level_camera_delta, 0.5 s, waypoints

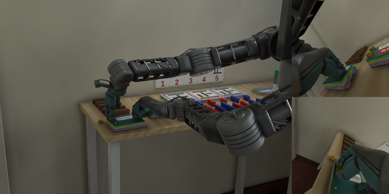R -125 500 1322, -1 100 -1, -26 1 97, 12, tips 15 33 124, 24 59 125, 6 60 124, -10 44 56. L -25 504 1332, -58 74 34, 63 67 -38, 0, tips 16 -48 122, 25 -50 126, 7 -50 126, -10 -41 62. Base. Camera 541, 0 30 95, 100 -2 0

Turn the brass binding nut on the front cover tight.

R502500500500453500516t500493500i500510500m500508501r500499505 L501506499499500499500t500499500i497507498m500506498r500500500 B500500500
